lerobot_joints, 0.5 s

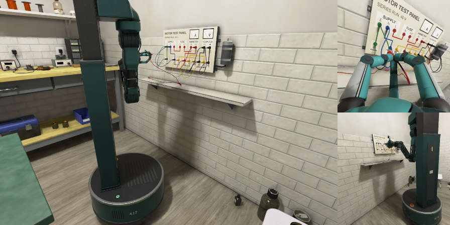R joints -95 3 141 -56 -54 123, 267 347 1047, 97 20 13, 22 -96 -17, 5, tips 0 -11 149, 9 5 150, -9 5 150. Torso joints 518. Base. Camera -40 -1054 1133, 30 88 -37, 95 -32 1
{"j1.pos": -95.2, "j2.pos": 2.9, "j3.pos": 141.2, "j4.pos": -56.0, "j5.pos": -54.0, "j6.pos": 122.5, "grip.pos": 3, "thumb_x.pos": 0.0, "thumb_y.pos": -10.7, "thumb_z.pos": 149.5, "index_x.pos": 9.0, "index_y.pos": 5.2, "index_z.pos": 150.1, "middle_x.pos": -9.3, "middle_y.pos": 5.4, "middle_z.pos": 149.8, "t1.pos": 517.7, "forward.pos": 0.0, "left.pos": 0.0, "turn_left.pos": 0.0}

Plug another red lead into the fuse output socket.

{"j1.pos": -89.7, "j2.pos": 20.2, "j3.pos": 140.7, "j4.pos": -69.6, "j5.pos": -48.8, "j6.pos": 135.5, "grip.pos": 0, "thumb_x.pos": 0.0, "thumb_y.pos": -7.0, "thumb_z.pos": 147.7, "index_x.pos": 1.2, "index_y.pos": 1.3, "index_z.pos": 145.9, "middle_x.pos": -2.1, "middle_y.pos": 1.6, "middle_z.pos": 145.6, "t1.pos": 517.7, "forward.pos": 0.0, "left.pos": 0.0, "turn_left.pos": 0.0}
